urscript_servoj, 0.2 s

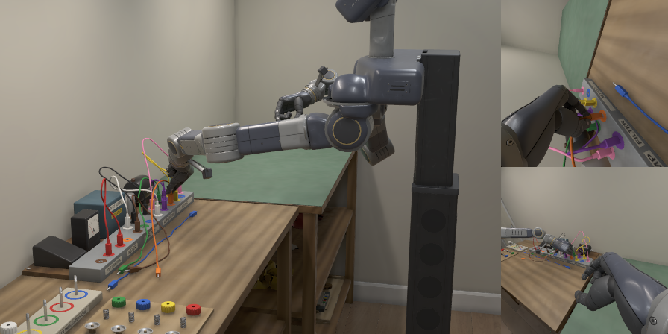R joints 90 55 -37 83 106 -107 -7, 358 -422 242, 0 72 -69, 97 17 18, 14, tips 15 26 124, 15 67 126, 6 44 74, -10 41 66, -21 39 60. L joints 1 80 -96 48 108 -32 -77, 648 -131 79, 57 -10 -81, 17 99 -1, 0, tips 13 -39 124, 16 -53 126, 7 -44 69, -10 -40 61, -21 -40 55. Torso joints 587. Base. Camera -121 1926 681, 24 -94 -24, -97 -25 0
servoj([1.5642, 0.9562, -0.6451, 1.4410, 1.8425, -1.8603, -0.1301]) # right
rq_move(217) # right
set_thumb([0.015, 0.026, 0.124]) # right
set_index([0.015, 0.067, 0.126]) # right
set_middle([0.006, 0.044, 0.074]) # right
set_ring([-0.010, 0.041, 0.066]) # right
set_little([-0.021, 0.039, 0.060]) # right
servoj([0.0117, 1.4040, -1.6731, 0.8314, 1.8829, -0.5589, -1.3483]) # left
rq_move(255) # left
set_thumb([0.013, -0.039, 0.124]) # left
set_index([0.016, -0.053, 0.126]) # left
set_middle([0.007, -0.044, 0.069]) # left
set_ring([-0.010, -0.040, 0.061]) # left
set_little([-0.021, -0.040, 0.055]) # left
set_torso([0.587])
set_base([0.000, 0.000, 0.0000])

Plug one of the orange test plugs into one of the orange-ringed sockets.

servoj([1.5590, 0.9591, -0.6466, 1.4371, 1.8406, -1.8570, -0.1290]) # right
rq_move(218) # right
servoj([0.0049, 1.3738, -1.6690, 0.8066, 1.8826, -0.5619, -1.3775]) # left
set_thumb([0.018, -0.061, 0.115]) # left
set_index([0.021, -0.031, 0.115]) # left
set_middle([0.007, -0.044, 0.066]) # left
set_ring([-0.010, -0.040, 0.059]) # left
set_little([-0.021, -0.040, 0.054]) # left
set_base([0.000, 0.000, 0.0004])
